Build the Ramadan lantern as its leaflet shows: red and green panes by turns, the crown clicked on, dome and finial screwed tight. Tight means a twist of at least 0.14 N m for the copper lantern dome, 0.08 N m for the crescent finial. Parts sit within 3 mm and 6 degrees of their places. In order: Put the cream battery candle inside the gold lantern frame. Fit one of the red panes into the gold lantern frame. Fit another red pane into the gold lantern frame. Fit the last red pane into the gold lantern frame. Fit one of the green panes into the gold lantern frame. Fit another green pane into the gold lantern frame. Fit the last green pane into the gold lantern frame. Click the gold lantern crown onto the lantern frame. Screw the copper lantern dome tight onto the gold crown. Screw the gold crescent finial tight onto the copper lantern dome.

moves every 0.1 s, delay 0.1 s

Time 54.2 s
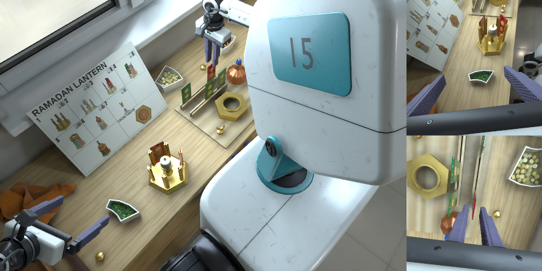C559 R508713460500600500425500566024e572648419 L424686305524574563593500464128e448678216

R500535500
R500528500
R500516500
hold
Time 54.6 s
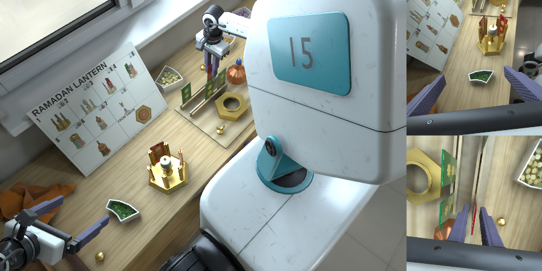C559 R509727460500600500425500566024e571653418 L424686305524574563593500464128e448678215

hold
R500499500500500500476
hold
hold
hold
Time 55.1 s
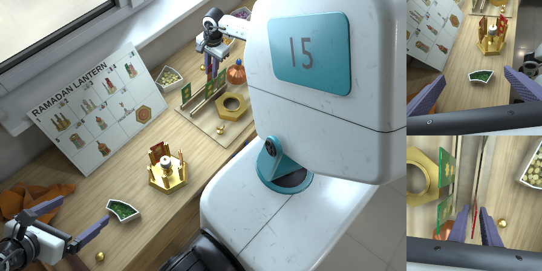C559 R509727460500600500425500566024e571653418 L424686305524574563593500464128e448678215

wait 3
R500500500
hold
hold
R500488500
R500474500
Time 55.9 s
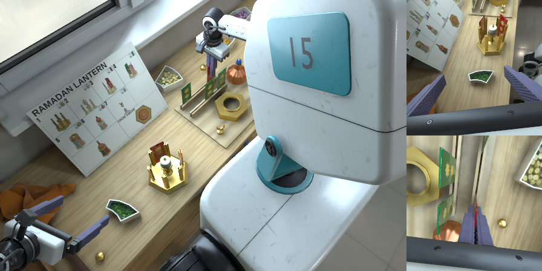C559 R509727460500600500425500566003e571653418 L424686305524574563593500464128e448678215

R500460499
R499453497
R498451493500502500500
R495452487499504500500
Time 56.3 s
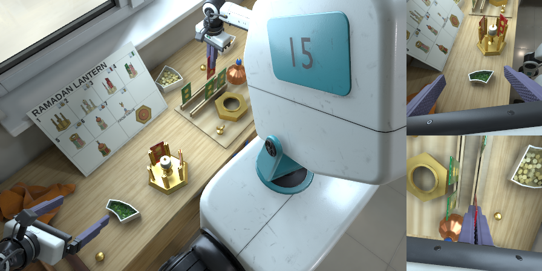C559 R508711459500600501425499566003e573647420 L424686305524574563593500464128e448678216

R492456479499507499500
R489461472500510499500
R485469465500512500500
R483477459499513500500
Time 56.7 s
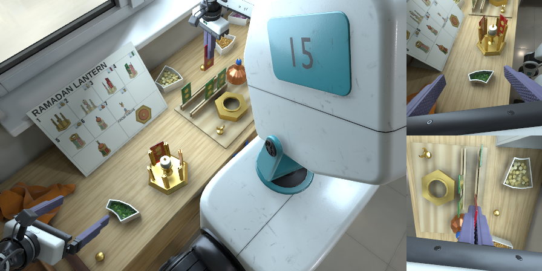C559 R505692451500600501432499574003e572639420 L424686305524574563593500464128e448678216

R482486455499514500500e493490499 Le500500499
R482492453499515500500e492491499
R482496453499516500500e491489498 Le501498500
R481500452499516500500e487491497
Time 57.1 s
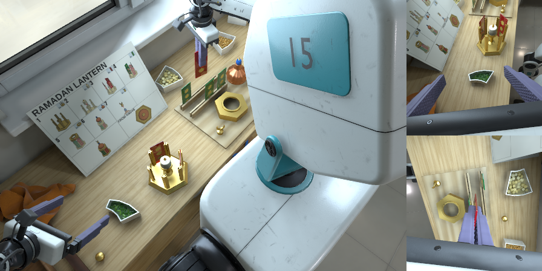C559 R498685432500600501449499586003e570636420 L424686305524574563593500464128e448678215

R481501453499516500500
R481500452499516500500
R481499453500516500500
R481500453500516500500
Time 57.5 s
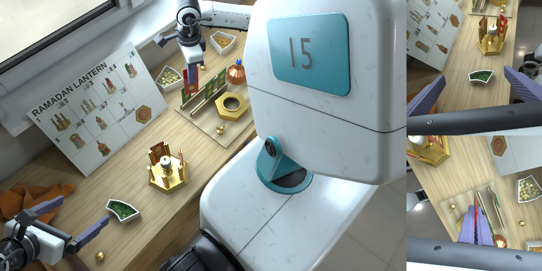C559 R489685411500600500472500596003e562633418 L424686305524574563593500464128e448678215

R481500452499516501500
R481500452499516501500
R482500453500516500500
R481500453500516500500
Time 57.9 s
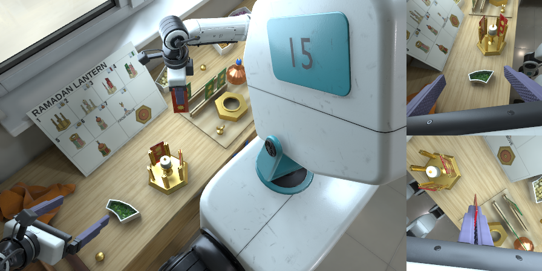C559 R480684387500600500498500600003e547633412 L424686305524574563593500464128e448678215

R481500453500516500500
R481500453499516500500
R481500453499516501500
R481500453500515501500
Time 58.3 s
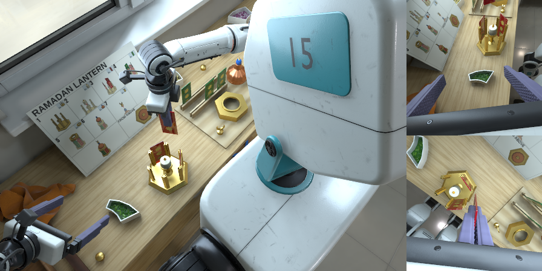C559 R473684369501600500520499598003e537632405 L424686305524574563593500464128e448678215

R482501452500515501500
R483503455500515500500
R487511468500511500500
R492517482499506501500
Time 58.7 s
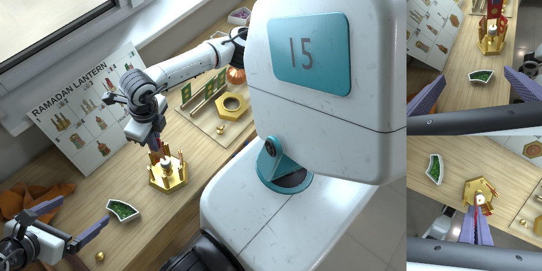C559 R466685348501600501542499591003e524630393 L424686305524574563593500464128e448678215

R497513493
hold
R500500500500500500500
hold
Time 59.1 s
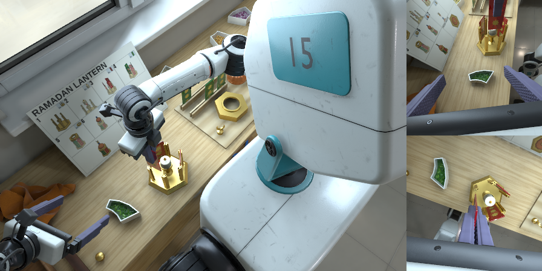C559 R464690343500600500547500588003e522633390 L424686305524574563593500464128e448678215

R500502500
R500510500
R500517499
R500518500
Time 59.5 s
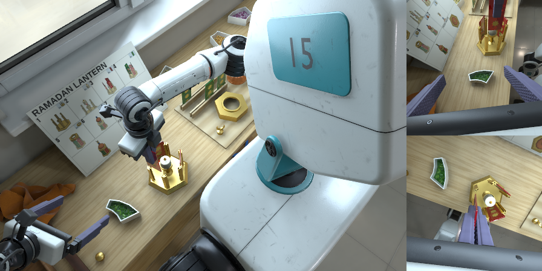C559 R463693343500600500547500588003e522635390 L424686305524574563593500464128e448678215

R500516500
R500515500
R501519500
R500528500
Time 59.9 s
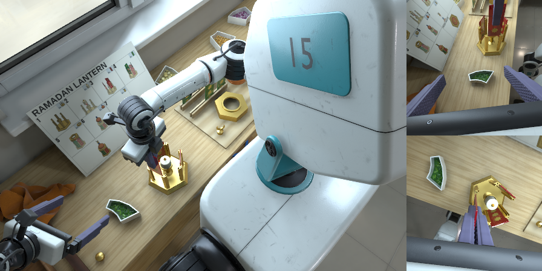C559 R463699343500600500547500588003e522637390 L424686305524574563593500464128e448678215

R500538500
R500542500
R500540500
R500531500
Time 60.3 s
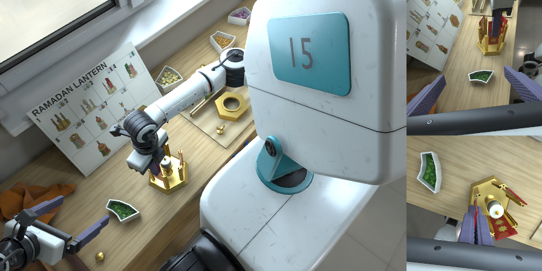C559 R464714343500600500547500588003e522645390 L424686305524574563593500464128e448678215

R500520500
R500510500
hold
hold
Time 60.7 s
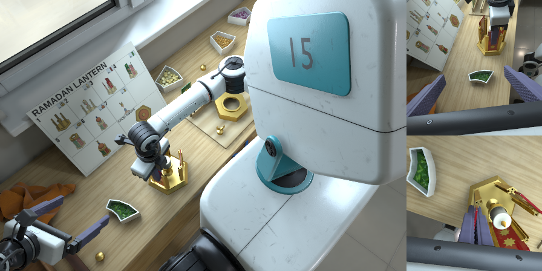C559 R464724343500600500547500588003e522650389 L424686305524574563593500464128e448678215

R500501500500500500515
R500501500500500500510
hold
hold
R500492500
